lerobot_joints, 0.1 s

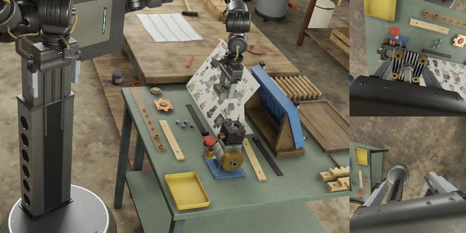R joints -29 146 45 97 -83 47 136, 477 -351 1391, 0 0 -100, 0 -100 0, 110. L joints 116 53 -123 107 -74 11 24, 487 411 1126, 0 0 -100, -89 45 0, 73. Torso joints 888. Base. Camera 1392 -956 2086, -52 63 -57, 69 71 15
{"right_j1.pos": -28.7, "right_j2.pos": 146.5, "right_j3.pos": 45.2, "right_j4.pos": 97.1, "right_j5.pos": -82.9, "right_j6.pos": 46.6, "right_j7.pos": 136.3, "right_grip.pos": 100, "left_j1.pos": 116.0, "left_j2.pos": 53.1, "left_j3.pos": -123.1, "left_j4.pos": 106.9, "left_j5.pos": -74.3, "left_j6.pos": 11.0, "left_j7.pos": 24.1, "left_grip.pos": 67, "t1.pos": 887.6, "forward.pos": 0.0, "left.pos": 0.0, "turn_left.pos": 0.0}

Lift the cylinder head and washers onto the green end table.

{"right_j1.pos": -28.6, "right_j2.pos": 146.4, "right_j3.pos": 45.2, "right_j4.pos": 97.1, "right_j5.pos": -82.9, "right_j6.pos": 46.6, "right_j7.pos": 136.3, "right_grip.pos": 100, "left_j1.pos": 119.0, "left_j2.pos": 58.8, "left_j3.pos": -123.9, "left_j4.pos": 118.3, "left_j5.pos": -75.9, "left_j6.pos": 9.0, "left_j7.pos": 29.3, "left_grip.pos": 58, "t1.pos": 887.1, "forward.pos": 0.2, "left.pos": 0.0, "turn_left.pos": 0.0}
